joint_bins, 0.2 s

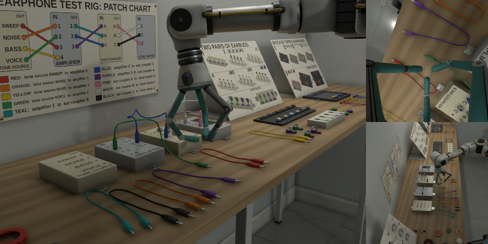R joints 100 60 -96 95 99 -97 36, 561 -400 40, -23 1 -97, 97 -2 -23, 24, tips 0 -19 168, 16 9 167, -16 9 167. Torso joints 259. Base. Camera 67 282 318, 62 -75 -25, -77 -64 0

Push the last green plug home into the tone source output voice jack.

128 126 128 125 128 128 124 34 128 129 129 128 128 128 129 128 128 128 128 128 128
